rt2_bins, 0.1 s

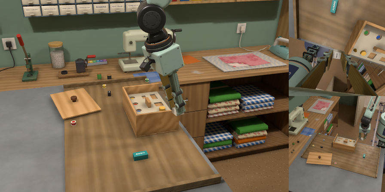R 488 -309 159, -30 -3 -95, 18 -98 -3, 32. Camera 826 509 622, -23 -87 -44, -97 26 0

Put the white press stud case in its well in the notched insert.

0 130 106 128 128 128 122 215
